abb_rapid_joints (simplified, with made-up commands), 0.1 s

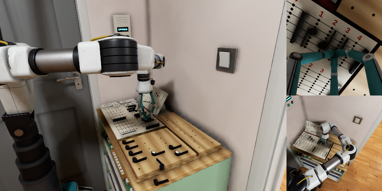R joints 98 34 -103 88 -87 79 -40, 566 -91 837, 0 0 -100, 6 -100 0, 0, tips 0 -6 200, 4 2 200, -5 3 200. Torso joints 299. Base. Camera 280 -841 1249, 33 88 -34, 93 -37 -5
MoveAbsJ [97.6,33.5,-103.3,87.5,-87.2,78.6,-40.1], v10, fine, tool0;
g_MoveTo 0.0;
Set_thumb [0.0,-6.0,199.7];
Set_index [4.5,2.3,200.2];
Set_middle [-4.7,2.5,200.1];
Set_torso [299.4];
Set_base [0.0,0.0,0.0];

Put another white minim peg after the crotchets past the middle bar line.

MoveAbsJ [96.6,33.1,-103.7,86.8,-87.7,78.1,-39.1], v60, fine, tool0;
g_MoveTo 0.2;
Set_thumb [0.0,-0.6,198.0];
Set_index [-3.9,-2.0,197.4];
Set_middle [2.9,-1.7,197.6];
